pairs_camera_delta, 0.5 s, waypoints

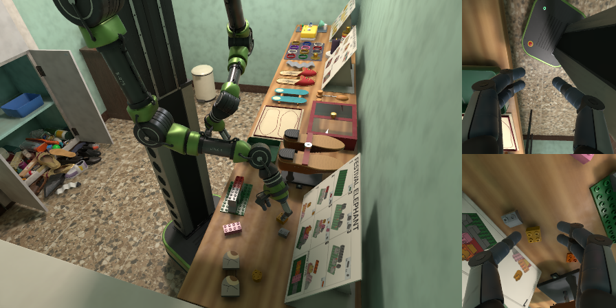R 155 204 964, 7 75 66, -68 -44 58, 57, tips 0 -37 145, 12 36 146, -12 37 147. L -59 -44 1230, 9 75 66, -92 -18 34, 43, tips 0 30 146, 12 -30 147, -12 -30 147. Base. Camera 869, -8 -75 -66

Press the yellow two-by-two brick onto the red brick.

R: position x=+33 y=+6 z=+19 rotation rx=-0.1 ry=-2.9 rz=-2.5 grip=+1 thumb thumb_x=+0 thumb_y=-1 thumb_z=+0 index index_x=+0 index_y=+0 index_z=+0 middle middle_x=+0 middle_y=+0 middle_z=+0 | L: position x=-3 y=-7 z=+10 rotation rx=+0.4 ry=-0.5 rz=+0.6 grip=-1 thumb thumb_x=+0 thumb_y=+0 thumb_z=+0 index index_x=+0 index_y=+1 index_z=+0 middle middle_x=+0 middle_y=+1 middle_z=+0 | base forward=+0 left=+0 turn_left=+0.0
